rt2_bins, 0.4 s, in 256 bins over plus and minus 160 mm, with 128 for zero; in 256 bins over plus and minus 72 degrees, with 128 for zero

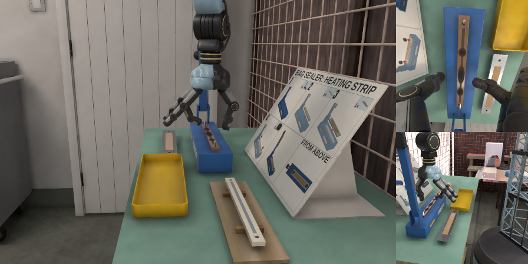R 678 -24 861, 0 0 -100, -76 65 0, 59, tips 0 -51 175, 30 124 158, 0 31 161, -30 124 157. Camera -19 -658 1094, 69 67 -27, 70 -71 2

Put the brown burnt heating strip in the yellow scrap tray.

0 128 128 128 128 128 128 193 128 139 116 128 128 128 128 128 127 128 128 128
